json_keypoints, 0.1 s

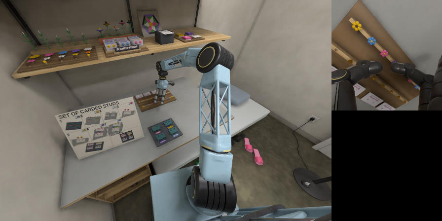R 811 38 842, -7 3 -100, -87 48 8, 14, tips 0 -20 158, 30 119 162, 0 17 160, -30 123 159. Base. Camera 18 186 1496, 67 -15 -72, -22 -98 0
{"arm": {"points": [819.2, 34.1, 961.1, 825.6, 29.9, 840.1, 795.6, 46.5, 842.9], "thumb": [0.0, -20.2, 158.0], "index": [30.3, 118.8, 162.1], "middle": [0.0, 17.5, 159.7], "ring": [-30.3, 123.0, 158.6]}, "base": [0.0, 0.0, 0.000]}

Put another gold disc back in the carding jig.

{"arm": {"points": [865.2, 17.3, 956.1, 873.4, 12.5, 835.3, 843.6, 29.4, 837.4], "thumb": [0.0, -20.0, 157.9], "index": [30.3, 124.3, 156.5], "middle": [0.0, 17.6, 159.6], "ring": [-30.3, 125.1, 156.8]}, "base": [0.1, 0.0, 0.000]}
